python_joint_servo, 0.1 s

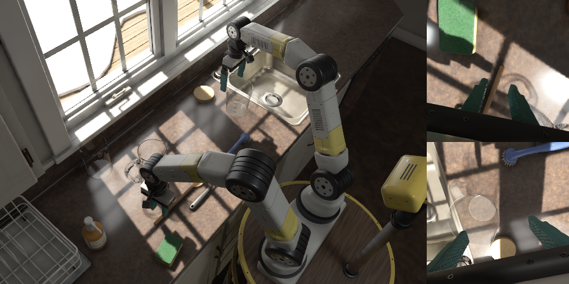R joints 9 28 0 72 -9 79 -8, 644 -293 209, 0 0 -100, 0 100 0, 110. L joints 15 16 0 113 -12 49 -91, 509 298 78, 0 0 -100, 99 12 0, 39. Camera 24 726 1294, 34 -51 -79, -78 -62 7
right.servo_j([0.155, 0.487, -0.008, 1.248, -0.156, 1.381, -0.134])
right.gripper.move(0.110)
left.servo_j([0.268, 0.275, 0.003, 1.967, -0.204, 0.861, -1.587])
left.gripper.move(0.039)

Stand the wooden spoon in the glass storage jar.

left.servo_j([0.288, 0.297, 0.019, 1.977, -0.216, 0.832, -1.683])
